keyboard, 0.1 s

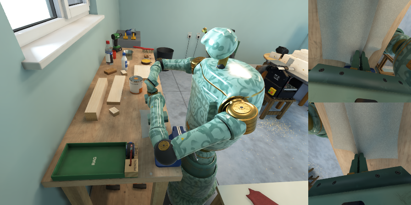R 51 660 825, 17 99 1, -97 17 -16, 3. L 75 663 633, 15 99 1, 98 -15 14, 4. Base. Camera 684, 4 59 81, 100 -7 0

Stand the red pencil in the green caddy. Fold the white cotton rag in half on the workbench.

R> d5 r1 w4 l1 x3 L> d5 r1 w4 l1 x4
